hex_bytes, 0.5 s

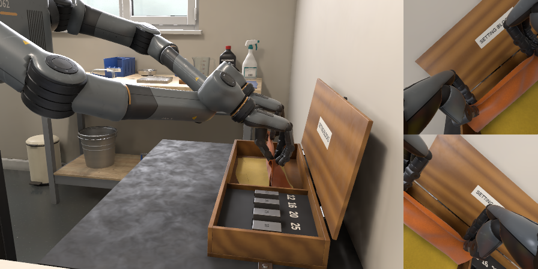R 192 279 788, 25 97 -3, 96 -25 -10, 0, tips 15 27 122, 23 40 121, 6 41 121, -13 47 121. L 214 277 973, 24 97 -5, -94 25 24, 0, tips 17 -26 123, 23 -41 121, 6 -42 122, -13 -47 121. Base. Camera 368, 0 27 96, 100 -1 0

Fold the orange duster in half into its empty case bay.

7DCA3171A654809809FFF8008008008008008008008008008008008007DE59C7029A77FF7F9FFF800800800800800800800800800800800800800800800
